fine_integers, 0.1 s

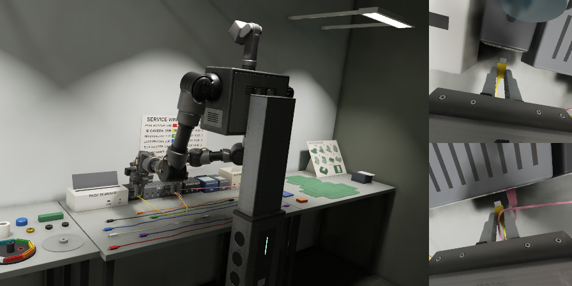R 488 33 812, 23 -2 -97, -4 -100 1, 16. L 511 242 814, 24 0 -97, -3 -100 -1, 16. Base. Camera -1086 1130 1436, 75 -64 -17, -64 -77 10
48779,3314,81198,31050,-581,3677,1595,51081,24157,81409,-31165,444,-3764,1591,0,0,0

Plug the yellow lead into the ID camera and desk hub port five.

48957,3708,80857,31134,-463,3820,0,51384,24168,80989,-31186,461,-3897,0,0,0,0
